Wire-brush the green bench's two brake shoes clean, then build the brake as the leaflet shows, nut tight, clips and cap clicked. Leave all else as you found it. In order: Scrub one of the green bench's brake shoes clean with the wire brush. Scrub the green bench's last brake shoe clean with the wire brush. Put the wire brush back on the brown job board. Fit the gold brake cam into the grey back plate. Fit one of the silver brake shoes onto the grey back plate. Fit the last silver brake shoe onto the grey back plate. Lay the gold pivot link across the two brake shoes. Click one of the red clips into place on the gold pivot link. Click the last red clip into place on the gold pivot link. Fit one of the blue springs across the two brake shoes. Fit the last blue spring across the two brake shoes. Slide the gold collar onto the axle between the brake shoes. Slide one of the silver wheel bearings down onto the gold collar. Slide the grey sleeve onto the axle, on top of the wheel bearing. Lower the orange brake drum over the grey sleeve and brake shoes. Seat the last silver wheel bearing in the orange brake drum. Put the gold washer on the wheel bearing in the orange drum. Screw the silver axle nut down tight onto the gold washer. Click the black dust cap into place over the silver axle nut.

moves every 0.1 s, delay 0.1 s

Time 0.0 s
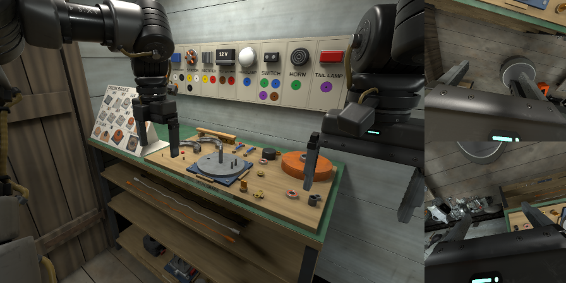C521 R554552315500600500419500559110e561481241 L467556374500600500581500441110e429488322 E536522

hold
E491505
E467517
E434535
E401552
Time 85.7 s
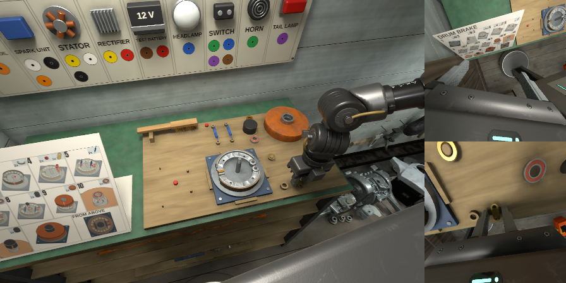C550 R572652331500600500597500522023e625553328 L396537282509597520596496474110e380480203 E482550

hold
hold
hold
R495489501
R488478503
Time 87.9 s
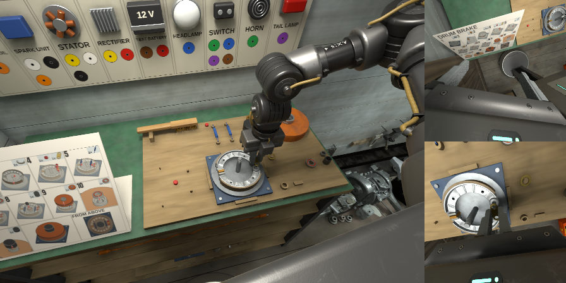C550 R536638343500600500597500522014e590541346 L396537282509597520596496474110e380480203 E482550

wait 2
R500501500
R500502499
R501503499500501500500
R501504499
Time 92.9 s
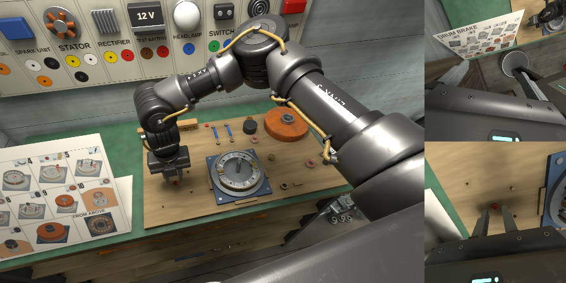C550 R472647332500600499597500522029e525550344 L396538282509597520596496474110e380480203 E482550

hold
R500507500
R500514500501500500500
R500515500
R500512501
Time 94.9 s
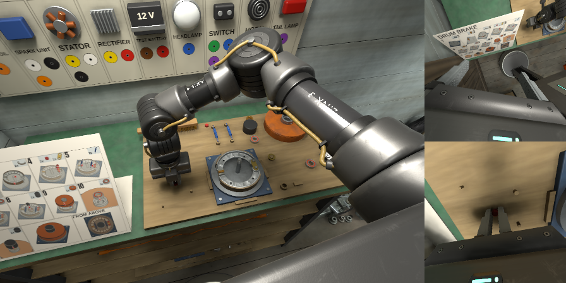C550 R472654332500600500598500522014e524555343 L396538282509597520596496474110e380480203 E482550

R525475506
R535477507500498500500e533478510
R540476508e539476510
R544475509499498500500e545477509
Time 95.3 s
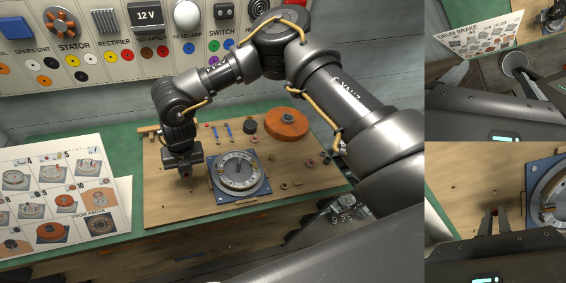C550 R484643335500600501597500524014e534547347 L396537282509597520596496474110e380480203 E482550

R544476509
R544477509500498500500
R544475510
R544475510500498499500
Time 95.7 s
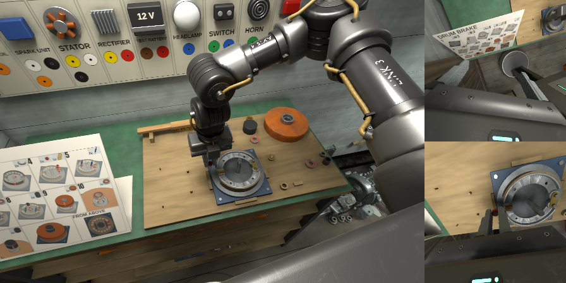C550 R503633339499600501597501526014e554538350 L396538282509597520596496474110e379480203 E482550

R544475509
R544476509500498499500e547479491
R544476509
R542479509499498500500
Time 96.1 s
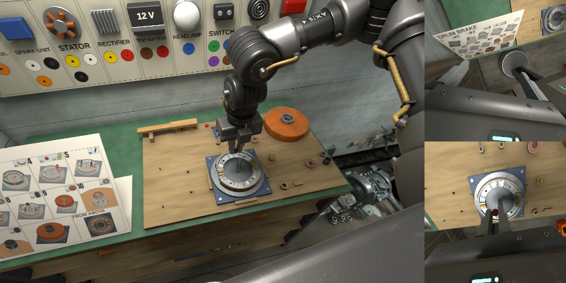C550 R521622343500600501596500529014e575530347 L396538282509597520596496474110e380480203 E482550

R535491507
R526506506
R515525504
R505539502
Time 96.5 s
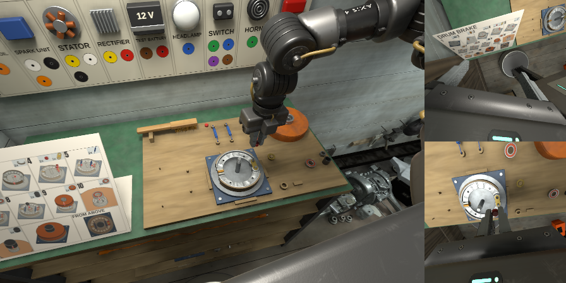C550 R535621346499600500595501530014e591528343 L396537282509597520596496474110e379480203 E482550

R501539501
R500529500e494517505
R500517500501500500500
R500509499
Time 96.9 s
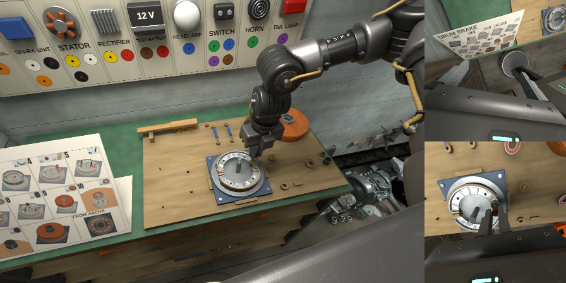C550 R536636346500600500595500530014e590538345 L396538282509597520596496474110e380480203 E482550

hold
hold
hold
hold
R500500500
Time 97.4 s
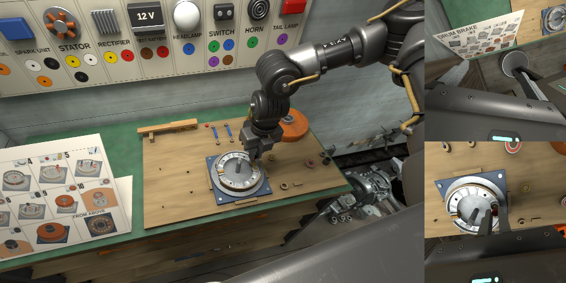C550 R536637346500600500595500530014e590540346 L396538282509597520596496474110e379480203 E482550

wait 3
R500502501500499500500
R499503501
R500504500
R500505500
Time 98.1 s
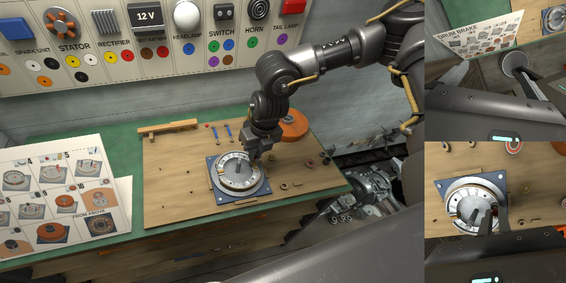C550 R536638346500600500595500531014e590540346 L396538282509597520596496474110e379480203 E482550

R500506500
R500505500
R500505500
R500505500
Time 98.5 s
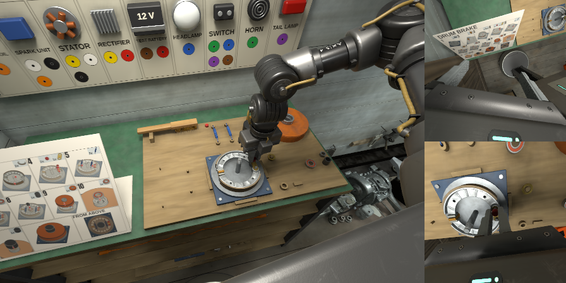C550 R536640346500600500595500531014e589542347 L396538282509597520596496474110e379480203 E482550

R500506500
R500504500
hold
R500500500
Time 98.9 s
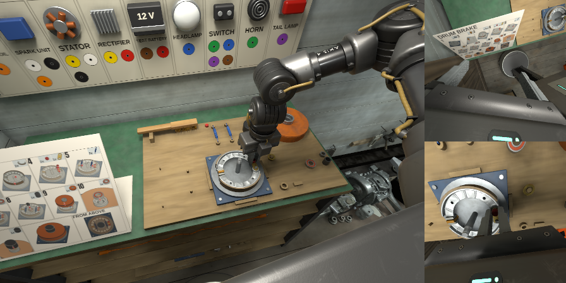C550 R536642346500600500595500530014e589544347 L396538282509597520596496474110e379480203 E482550

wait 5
R500501500
R500503500
R500506500
R500509500499500500500
R500512500
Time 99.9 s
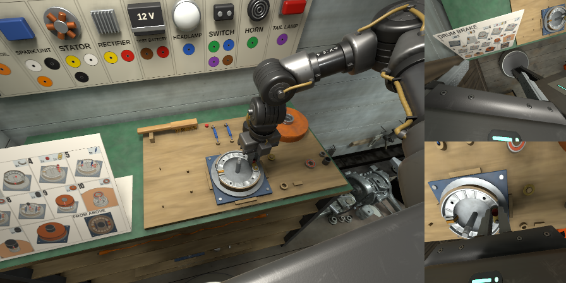C550 R536643347500600501595500530014e589544347 L396538282509597521596496474110e379480204 E482550

R500513500
R500515500
R500515500
R500516500
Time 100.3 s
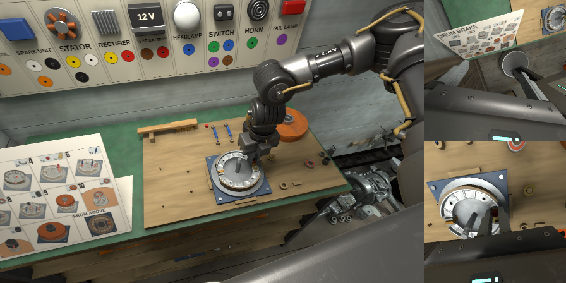C550 R536643347500600500595500530014e589545348 L396538282509597521596496474110e379480204 E482550

hold
hold
R500515500
R500511500
R500507500
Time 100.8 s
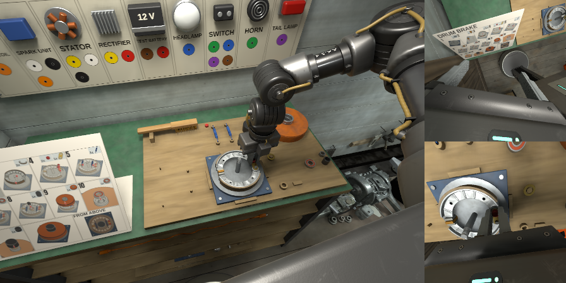C549 R536643347500600500595500531014e589545348 L396538282509597521596496474110e379480204 E482550

R500504500
R500502500500500500510
R500501500500500500508
hold
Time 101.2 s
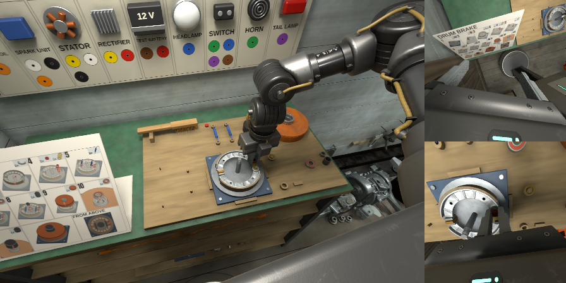C550 R536643346500600500595500530014e589544347 L396538282509597520596496474110e379480203 E482550

hold
hold
hold
R499490500
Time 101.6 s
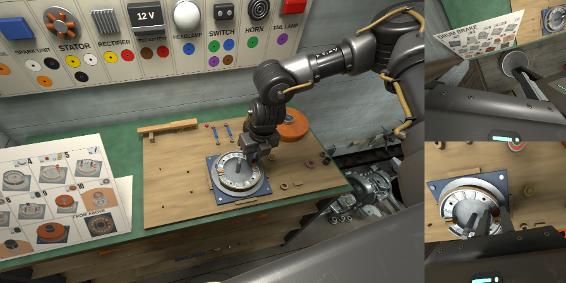C550 R536643346500600500595500530022e589545347 L396538282509597520596496474110e380480203 E482550

R497480503500502500500
R490481513500511500500
R482489524500520500504
R475497533500527500500
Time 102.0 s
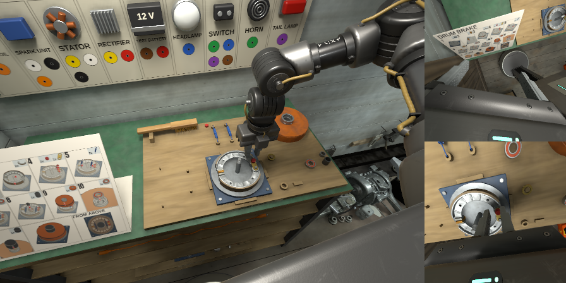C550 R533637350500600500598500520022e588541347 L396538282509597520596496474110e379480203 E482550

R471502537500530500500
R470504538500532500500e466505507
R471504537500532500500e466507506
R471503538500532501500e463508504
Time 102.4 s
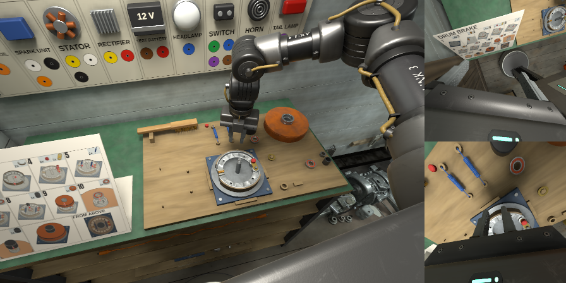C550 R521638365500600500597500476026e576543349 L396538282509597520596496474110e380480203 E482550

R471504538500531500500
R471504538501531500500
R471503537501531500500
R471504538501532500500
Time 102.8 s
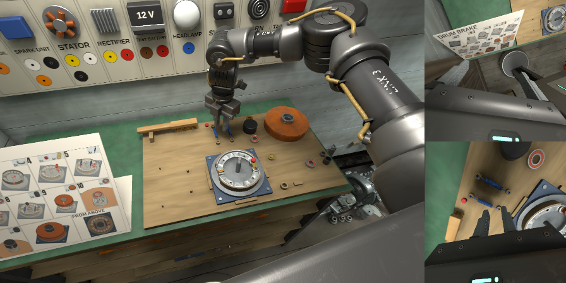C550 R508638382500600499575500434026e559546351 L396537282509597520596496474110e380480203 E482550

R473505535500531500500
R479504528500525500500e444513487
R485503520501517500500
R491503512502509500500
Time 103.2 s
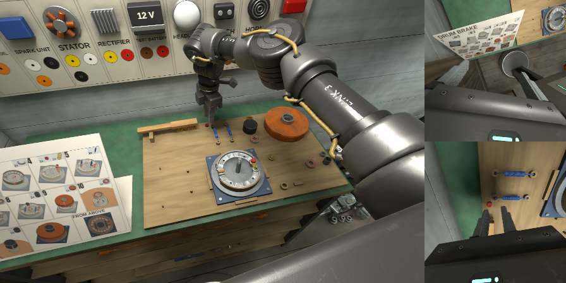C550 R498640395499600499543499410026e535553347 L396538282509597520596496474110e380480203 E482550

R496506505
R499503503
hold
hold
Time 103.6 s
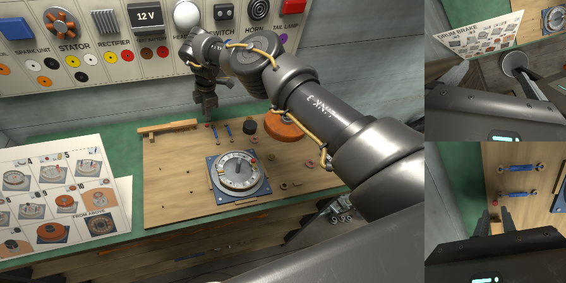C550 R496642397499600500538501408026e526557344 L396538282509597520596496474110e379480203 E482550

R500500500
hold
hold
R500507500
R500514500
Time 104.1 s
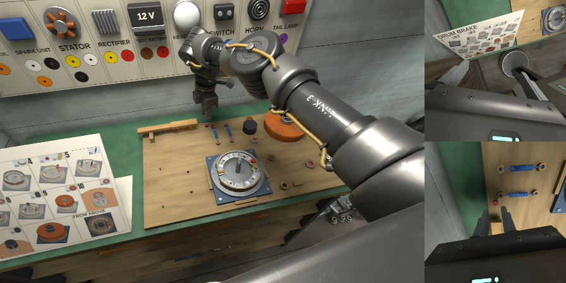C550 R496642397499600500539501408026e527557344 L396538282509597520596496474110e380480203 E482550

R500522500499500499500
R501525501
R499521500
R500513500
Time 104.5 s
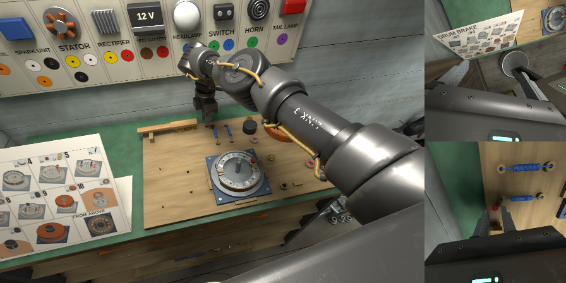C550 R496650397500600499539499408026e522565341 L396538282509597520596496474110e380480203 E482550

R501507500
R501504500
hold
hold
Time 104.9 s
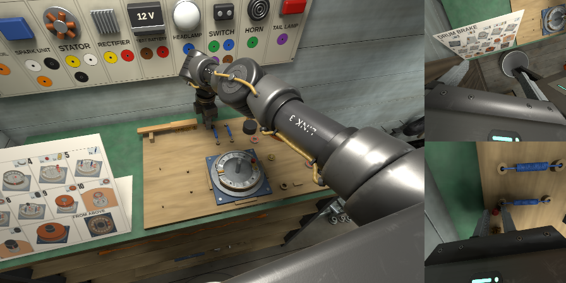C550 R496654397500600499539500408026e521568340 L396538282509597520596496474110e379480203 E482550

R500500500
hold
R500500500500500500474
hold
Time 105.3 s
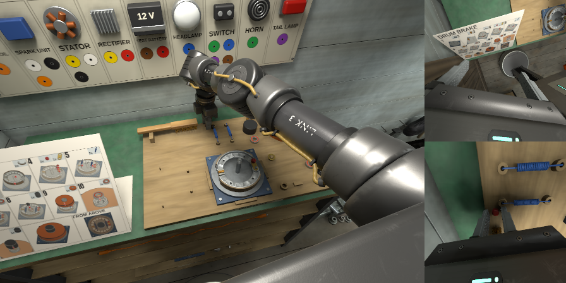C550 R496654397500600499539500408026e521568340 L396538282509597520596496474110e379480203 E482550

hold
hold
hold
hold
R500489500
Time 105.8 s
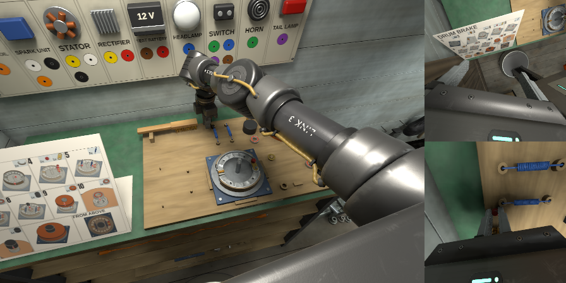C550 R496654397500600499539500408014e521568340 L396538282509597520596496474110e379480203 E482550

R501477499
R505468494500499500500
R509467487499496500500
R515473479499490500500
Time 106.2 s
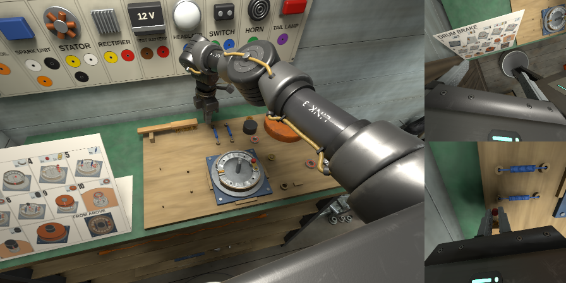C550 R498645396500600500540500408014e526561343 L396538282509597520596496474110e380480203 E482550

R521485472500485500500
R525492466500482500500e562476512
R528495460500481500500e556478506
R529498457499481500500e549484502
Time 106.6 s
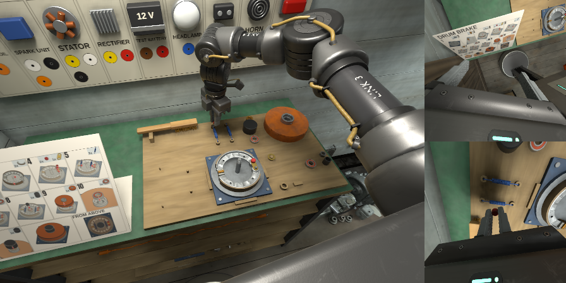C550 R506638384500600501559500419014e550549350 L396538282509597520596496474110e379480203 E482550

R529498457499481500500e546492500
R530499457498480500500e543495498
R530498458498480500500e538494496
R531499457499480499500e536495495
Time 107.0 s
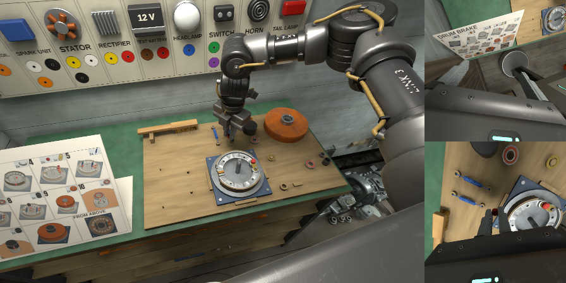C550 R518638366500600501580501440014e570545351 L396538282509597520596496474110e379480203 E482550

R530498458499481499500e533496494
R529498459499481499500e528494493
R528499460499481499500
R523499466499484500500
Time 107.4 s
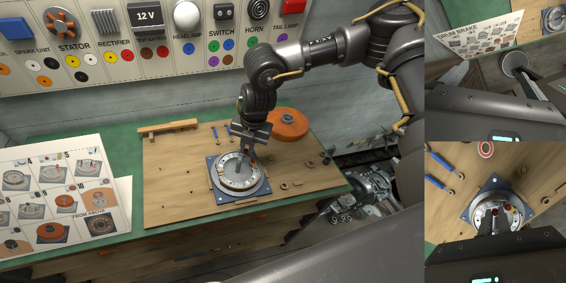C550 R531635349500600501594500465014e585542348 L396538282509597520596496474110e379480203 E482550

R518501474499489500500
R510504485499494499500
R504506494
hold
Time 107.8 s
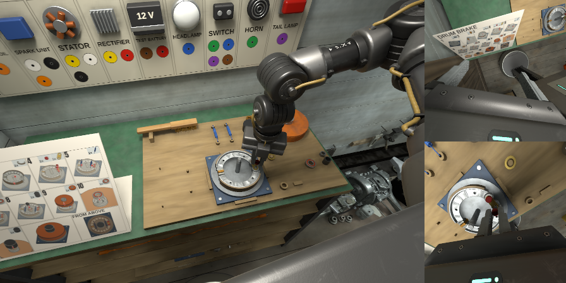C550 R537636340500600500598500479014e591542346 L396537282509597520596496474110e379480203 E482550

R500502500
hold
hold
hold
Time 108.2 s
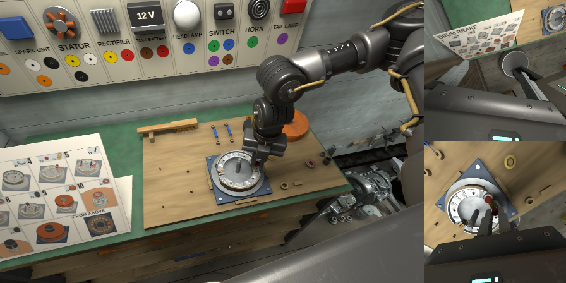C550 R537637339501600500598499479014e591543346 L396537282509597520596496474110e380480203 E482550

hold
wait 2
R500501500500500501500
R500503501
R500504501
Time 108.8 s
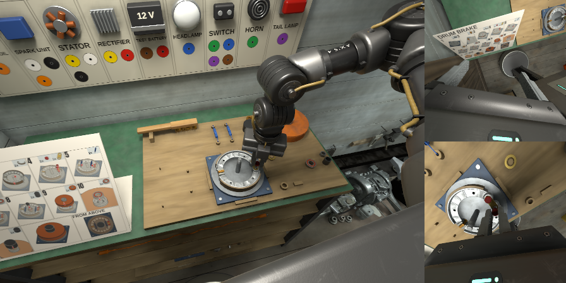C550 R537637339500600500598500478014e592543346 L396537282509597520596496474110e380480203 E482550

R500505500
R500505500
R500505500
R500505500
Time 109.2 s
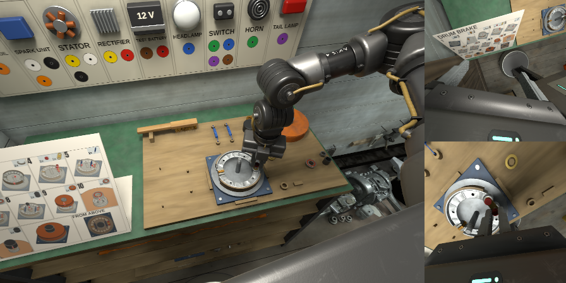C550 R537639340500600500598500478014e592545346 L396537282509597520596496474110e380480203 E482550

R500505500
R500505500
R500504500
R500504500
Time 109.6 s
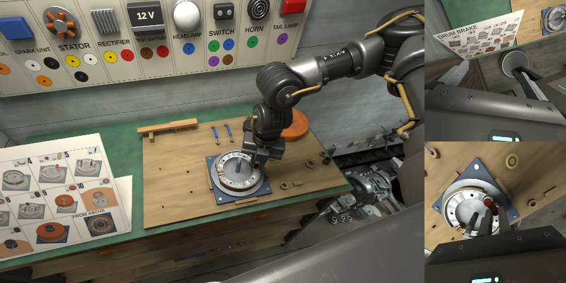C550 R537641340500600500598500478014e592546346 L396537282509597520596496474110e380480203 E482550

hold
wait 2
R500502500
R500504500
R500507500
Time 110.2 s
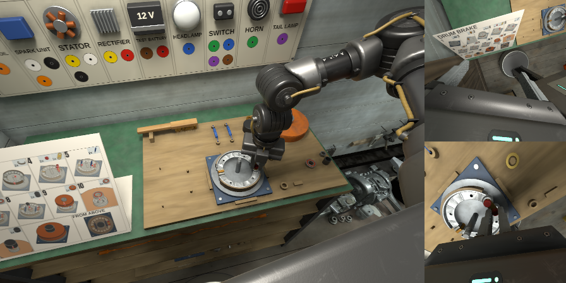C550 R537642340500600500598500478014e591547347 L396537282509597520596496474110e380480203 E482550

R500510500
R500513500
R500514500
R500514500
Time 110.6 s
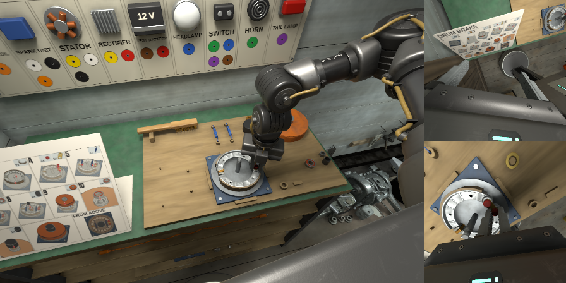C550 R537643340500600501598500478014e591548347 L396538282509597521596496474110e380480204 E482550

R500515500
R500516500
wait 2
R500511500
R500506500
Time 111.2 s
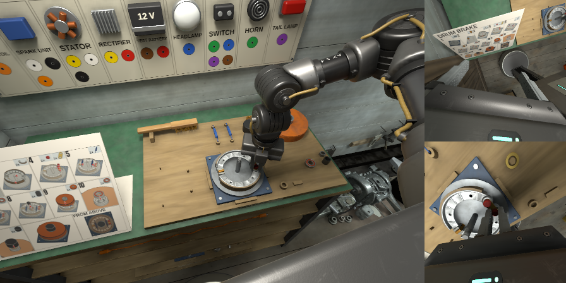C549 R537643341501600501598499478014e591548348 L396538282509597521596496474110e380480204 E482550

R500503500
R500501500499500501510
R500501500500500501508
hold
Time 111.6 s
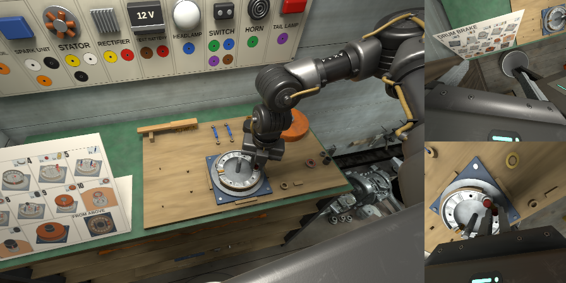C550 R537642340500600500598500478017e591547346 L396537282509597520596496474110e380480203 E482550

R501501500
hold
hold
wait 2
R501489500
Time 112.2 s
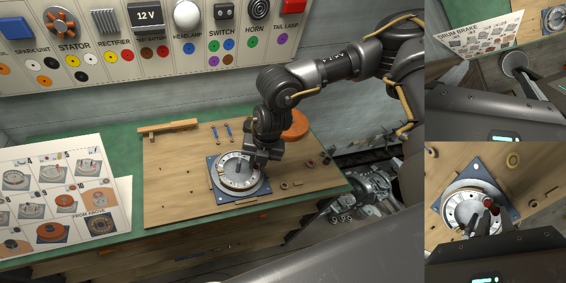C550 R537642340500600500598500478022e592548346 L396537282509597520596496474110e380480203 E482550

R500476501
R498465504e501469496
R496464509500503500534e497461495
R491475522500515500500
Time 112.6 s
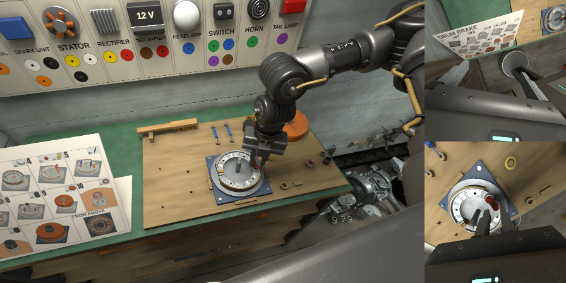C550 R537634340499600500598501478022e592540345 L396537282509597520596496474110e380480203 E482550

R486489535499527500500
R483500545499532500500
R482506549500533500500
R481507549500533500500e474506508
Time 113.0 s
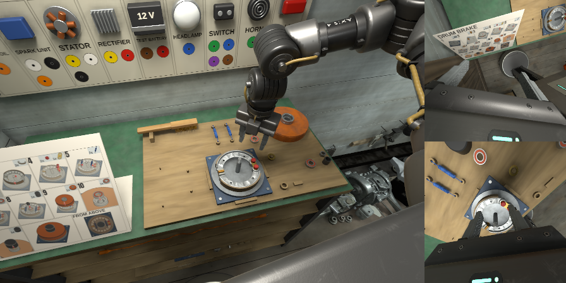C550 R532627354499600500585500448056e588535346 L396537282509597520596496474110e380480203 E482550

R481507549500534500500
R481507549501534500500
R482509547501532500500
R485517540501527500500
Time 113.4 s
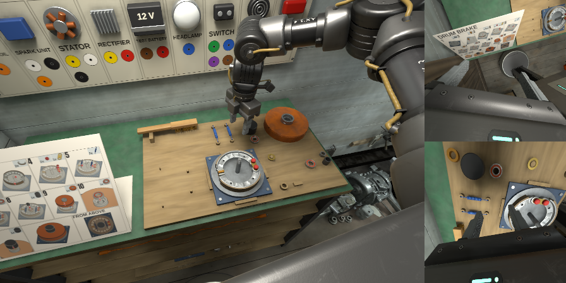C550 R524630375499600499550500414056e575539349 L396538282509597520596496474110e380480203 E482550

R489526529501519500500
R495529515501510500500
R499527505
R500519500
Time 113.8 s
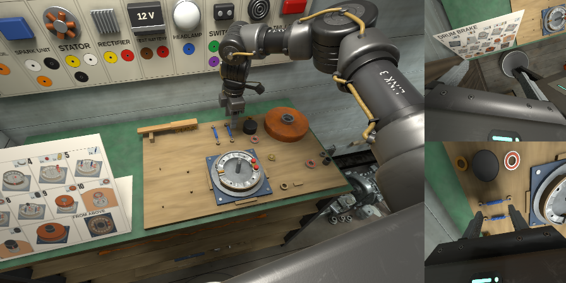C550 R519639387499600500523500403056e563547351 L396538282509597520596496474110e380480203 E482550

R500510500
R500504500
hold
hold
